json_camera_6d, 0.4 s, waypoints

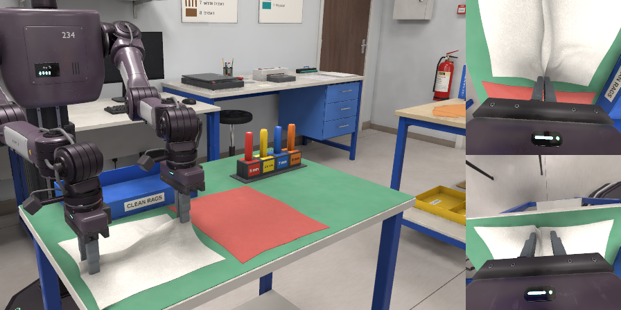R -278 211 814, -1 95 30, -61 -25 75, 29. L -110 135 924, -1 95 30, -61 -25 75, 3. Base. Camera 1264, 1 -95 -31
{"right": {"position": [-0.278, 0.211, 0.814], "rotation": [-0.790, 0.177, -0.586, -0.612, -0.246, 0.751], "gripper": 0.029}, "left": {"position": [-0.110, 0.135, 0.924], "rotation": [-0.792, 0.181, -0.583, -0.610, -0.245, 0.753], "gripper": 0.003}, "base": [0.000, 0.000, 0.000]}

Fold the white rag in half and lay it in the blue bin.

{"right": {"position": [-0.280, 0.213, 0.816], "rotation": [-0.791, 0.181, -0.585, -0.612, -0.248, 0.751], "gripper": 0.013}, "left": {"position": [-0.110, 0.136, 0.924], "rotation": [-0.792, 0.181, -0.583, -0.610, -0.246, 0.753], "gripper": 0.005}, "base": [0.000, 0.000, 0.000]}
